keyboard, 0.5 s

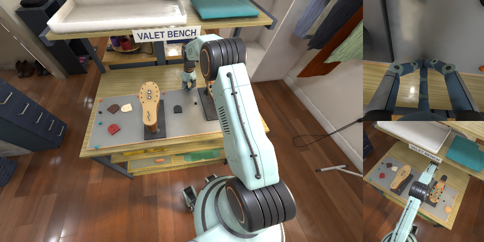R 41 620 655, -1 100 5, -97 -2 23, 6, tips 0 -12 146, 9 5 146, -9 6 147. Base. Camera 661, 0 84 54, 100 0 0

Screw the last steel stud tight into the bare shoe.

> a45 r56 s68 q39 l2 x6 thumb 0 2 -1 index 0 -1 -1 middle 1 -1 -2
